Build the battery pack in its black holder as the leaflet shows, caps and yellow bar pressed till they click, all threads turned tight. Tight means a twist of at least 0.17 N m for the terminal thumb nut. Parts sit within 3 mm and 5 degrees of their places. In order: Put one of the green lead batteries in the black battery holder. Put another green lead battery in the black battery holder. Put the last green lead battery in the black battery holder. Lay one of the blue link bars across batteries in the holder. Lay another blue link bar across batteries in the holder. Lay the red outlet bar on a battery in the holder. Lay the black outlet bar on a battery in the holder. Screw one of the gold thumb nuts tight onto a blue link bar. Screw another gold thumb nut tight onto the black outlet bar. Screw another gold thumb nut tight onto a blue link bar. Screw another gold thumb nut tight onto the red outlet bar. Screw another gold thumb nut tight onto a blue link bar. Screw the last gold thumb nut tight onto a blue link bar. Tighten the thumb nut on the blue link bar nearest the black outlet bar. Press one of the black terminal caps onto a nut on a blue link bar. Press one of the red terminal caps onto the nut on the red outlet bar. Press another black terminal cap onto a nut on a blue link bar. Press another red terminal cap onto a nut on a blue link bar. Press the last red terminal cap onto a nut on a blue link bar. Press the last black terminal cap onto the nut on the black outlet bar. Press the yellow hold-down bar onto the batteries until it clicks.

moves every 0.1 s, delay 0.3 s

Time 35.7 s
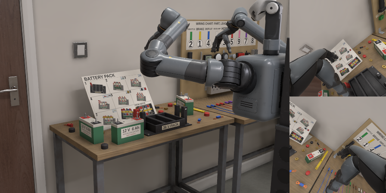C512 R609538725500600501440500580096t517487622i529606624m506607625r482607621e695545693 L516542672501600500560499420096t517513622i529394623m506393625r482393621e506538577

hold
R500498500 L500498500
R500492500e500492500 L500492500e500492500
R500484500e500484500 L500484500e500484500
R501477499e499479500 L500477499e500479500
R501475499e498478501 L501475499e501478502
R500478500e498480501 L501478500e500480501
R500480500e499480500 L500480500e500480500
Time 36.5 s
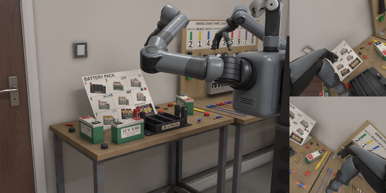C512 R608533725500600501440500580096t517487622i529606624m506607625r482607621e695542693 L516537672501600500560499420096t517513622i529394623m506393625r482393621e506534577

R500482500e501481500 L500482500e500481500
R500479500e500480500 L500479500e500480500
R500480500e500480500 L500480500e500480500
R500481500e501481500 L500481499e500481500
R500481500e501480500 L500482500e500481499
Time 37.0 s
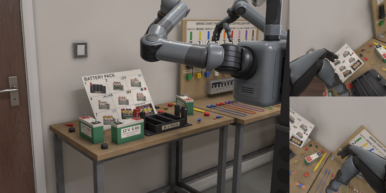C512 R609521725500600501440500580096t517487622i529606624m506607625r482607621e695530693 L516525672501600500560499420096t517513622i529394623m506393625r482393621e506523577

R500484499e502482499 L500484500e500482499
R500491499e503488499 L500491500e499488498
hold
hold
hold
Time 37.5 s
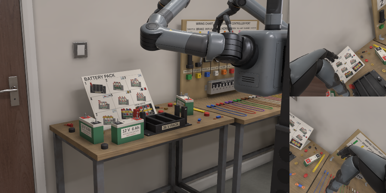C512 R609511725500600501440500580096t517487622i529606624m506607625r482607621e695519693 L516515672500600500560500420096t517513622i529394623m506393625r482393621e506512577

hold
hold
B504500502
B515500509
B529500517
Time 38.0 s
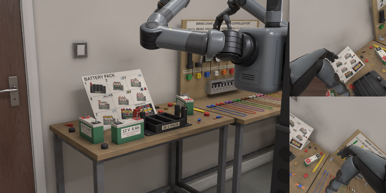C512 R608511725500600501440500580096t517487622i529606623m506607625r482607621e695518693 L516515672501600500560499420096t517513622i529394623m506393625r482393621e506511577

B541501525
R493504506 L493504505 B549501529
B550501530
B544501526
B534501520
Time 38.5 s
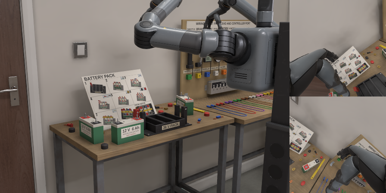C512 R592511734500600501436499577096t517487622i529606624m506607625r482607621e683518704 L503514676500600500564500423096t517513622i529394623m506393625r482393621e499511580

R506496495 B520500510
hold
hold
hold
hold
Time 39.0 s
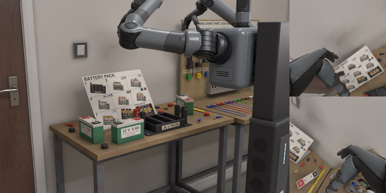C512 R567511746501600500430500572096t517487622i529606623m506607625r482607621e658518724 L482515681501600500570499428096t517513622i529394623m506393625r482393621e486511585

hold
hold
L500500500
hold
hold
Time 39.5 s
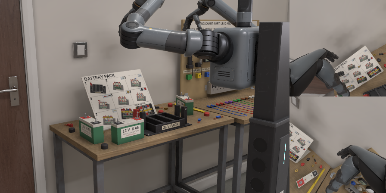C512 R569511745500600501431500572096t517487622i529606623m506607625r482607621e659518724 L484515681501600500570499428096t517513622i529394623m506393625r482393621e486511585

hold
R498513500500497500500t500505501i500496501m500495500r500495500
R496528499500493500500t500510502i499490501m500489500r501490500
R495542498500488500500t500510501i499489501m500488500r501488500
R495551498500483500500t500507500i500495500m500495500r500495500
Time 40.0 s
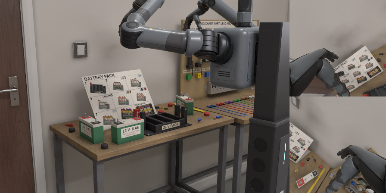C512 R569511745500600501430499572096t517487622i529606624m506607625r482607621e659518724 L484515681501600500570500428096t517513622i529394623m506393625r482393621e486511585

R494558498500479500500t500505500i500495500m500495500r500495500
R493561498500476500500t500504501i500497500m500498500
R493562498500475500500t500516501i499490501m500494500
R493563498500474500500t500503500i500499500m500499500
R494563498499473500500t500511500i500495500m500497500
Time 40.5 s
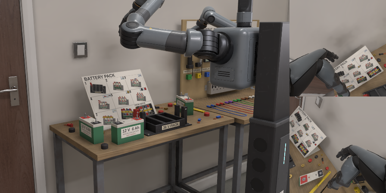C512 R566538744500600501412500547077t517500623i528593625m506594625r483594621e667530721 L484515681501600500570499428096t517513622i529394623m506393625r482393621e486511585

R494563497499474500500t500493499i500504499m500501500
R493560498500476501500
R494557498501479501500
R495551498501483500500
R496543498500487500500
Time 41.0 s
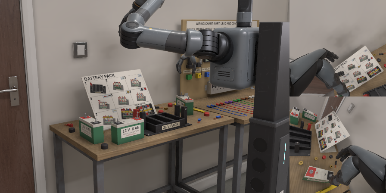C512 R562573743500600500400500498066t517507624i527589625m506591625r483593621e668545717 L484515681501600500570499428096t517513622i529394623m506393625r482393621e486511585

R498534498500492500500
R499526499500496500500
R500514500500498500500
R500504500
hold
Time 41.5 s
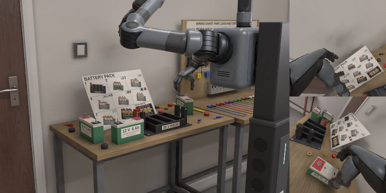C512 R559597742500600500404500473073t517502623i528592624m506592625r483593621e663555715 L484515681501600500570499428096t517513622i529394623m506393625r482393621e486511585

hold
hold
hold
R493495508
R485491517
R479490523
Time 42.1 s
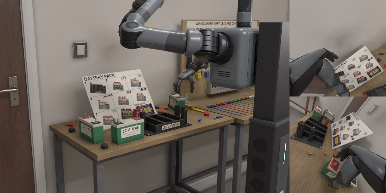C512 R559599742500600500404500472073t517502623i528592624m506592625r483593621e663556714 L484515681501600500570499428096t517513622i529394623m506393625r482393621e486511585

R477491524
R483500518
R491508510
R497507504
R500502502
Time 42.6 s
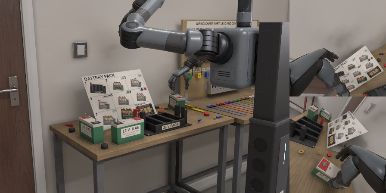C512 R551595751500600499404500472073t517502623i528592624m506592625r483593621e651555718 L484515681500600500570499428096t517513622i529394623m506393625r482393621e486511585

R500500500
hold
R500501500t500504500i500496500m500497500r500497500
R500508500t500505500m500499500r500495500
R500515499t500518500i499490501m500495500
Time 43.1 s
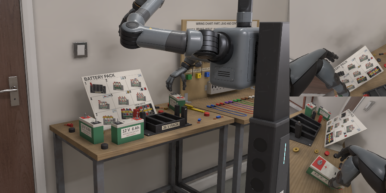C512 R548598754500600500404500472073t517502623i528592624m506592625r483593621e647556718 L484515681500600500570500428096t517513622i529394623m506393625r482393621e486511585

R500519499t500502500i500498500
R500521500m500497500r500499500
R500518500t500493500
R500513500
R500506500501500500500
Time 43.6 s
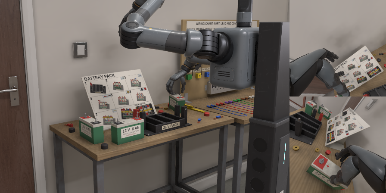C512 R548603753500600500404500472056t517514624i527584625m506588625r484588621e647558717 L484515681501600500570499428096t517513622i529394623m506393625r482393621e486511585

hold
hold
hold
hold
R500500500t500505500i499494500m500494500r500495500
